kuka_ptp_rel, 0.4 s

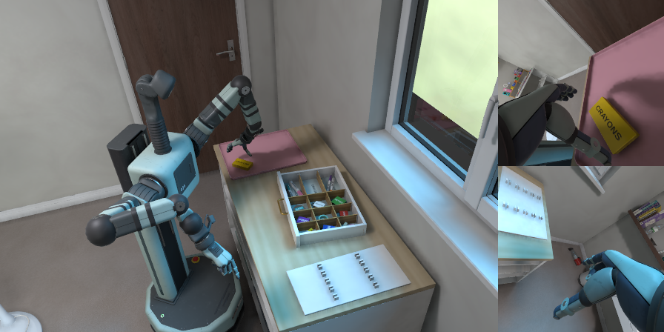R joints 160 64 38 129 72 7 -20, 440 -332 992, 1 0 -100, 97 -25 1, 61, tips 13 -11 103, 12 90 104, 5 37 62, -8 34 55. L joints 142 31 -40 126 29 -25 113, 144 493 829, -1 0 -100, 99 -17 0, 81, tips 13 22 96, 17 -100 97, 4 -102 98, -10 -103 94. Torso joints 670. Base. Camera 886 -1030 2025, -33 72 -60, 93 36 -9

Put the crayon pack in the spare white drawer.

R: PTP_REL {A1 -0.01, A2 -0.05, A3 0.02, A4 -0.01, A5 -0.01, A6 -0.02, A7 0.03}
R: GRIP(61.0)
L: PTP_REL {A1 -3.55, A2 2.79, A3 2.19, A4 -1.81, A5 -0.56, A6 2.42, A7 1.43}
L: SET_thumb({thumb_x 0.1, thumb_y -4.7, thumb_z 2.7})
L: SET_index({index_x -0.1, index_y 2.4, index_z 1.4})
L: SET_middle({middle_x 0.0, middle_y 1.0, middle_z -0.1})
